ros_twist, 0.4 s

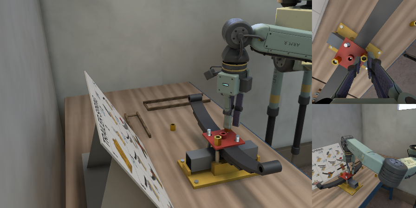R 692 133 137, 1 -1 -100, -95 -30 0, 17. Base. Camera 1268 666 515, -49 -78 -39, -84 54 -3

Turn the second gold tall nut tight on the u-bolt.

twist: {linear: {x: 0.011, y: -0.003, z: 0.000}, angular: {x: 0.02, y: 0.00, z: -2.05}}
gripper: {position: 0.010}
cmd_vel: {linear: {x: 0.000, y: 0.000}, angular: {z: 0.000}}
